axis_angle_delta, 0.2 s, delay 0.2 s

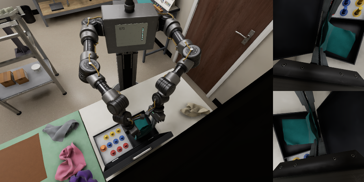R 727 -63 983, 21 40 -89, 89 30 34, 3. L 692 41 982, 41 -19 -89, -89 -30 -34, 3. Base. Camera 961 -159 1835, -53 14 -84, 20 98 5

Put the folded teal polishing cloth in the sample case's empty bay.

right position: 0.4 0.0 -1.0; rotation: 0.11 -0.52 -0.85 1.6; gripper: 0.1
left position: 0.7 0.1 -1.0; rotation: 0.27 -0.51 -0.82 2.1; gripper: 0.0
base: 0.0 0.0 0.0
